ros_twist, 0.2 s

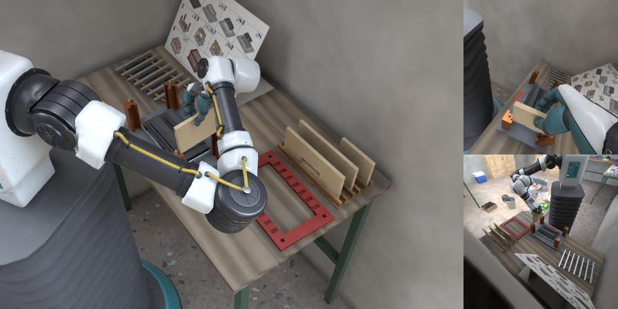R 335 -254 223, -21 13 -97, 50 87 1, 8, tips 14 36 125, 23 59 126, 6 59 125, -10 43 56, -22 42 50. Base. Camera -413 -680 1071, 60 26 -76, 40 -92 0

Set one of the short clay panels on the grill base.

twist: {linear: {x: 0.005, y: -0.005, z: -0.014}, angular: {x: 0.11, y: 0.16, z: 0.00}}
gripper: {position: 0.000}
thumb: {thumb_x: 0.000, thumb_y: 0.000, thumb_z: 0.000}
index: {index_x: 0.000, index_y: 0.000, index_z: 0.000}
middle: {middle_x: 0.000, middle_y: 0.000, middle_z: 0.000}
ring: {ring_x: 0.000, ring_y: 0.000, ring_z: 0.000}
little: {little_x: 0.000, little_y: 0.000, little_z: 0.000}
cmd_vel: {linear: {x: 0.000, y: 0.000}, angular: {z: 0.00}}
